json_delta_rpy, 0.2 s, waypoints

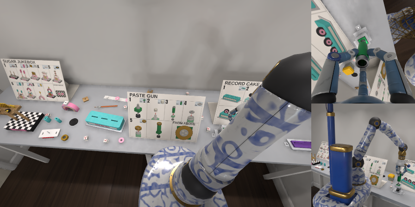R 300 -313 185, 1 1 -100, -37 93 0, 24, tips 0 -21 146, 17 10 146, -17 9 146. Base. Camera 14 143 779, 60 -6 -79, -11 -99 0

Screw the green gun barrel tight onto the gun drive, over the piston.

{"arm": {"position": {"x": -0.6, "y": 0.0, "z": -11.2}, "rotation": {"roll": -0.1, "pitch": 0.0, "yaw": 0.0}, "grip": 0.07, "thumb": {"thumb_x": 0.0, "thumb_y": 20.1, "thumb_z": -10.0}, "index": {"index_x": -21.3, "index_y": -13.0, "index_z": -12.8}, "middle": {"middle_x": 21.4, "middle_y": -16.5, "middle_z": -14.0}}, "base": {"forward": 0.0, "left": -0.3, "turn_left": 0.0}}
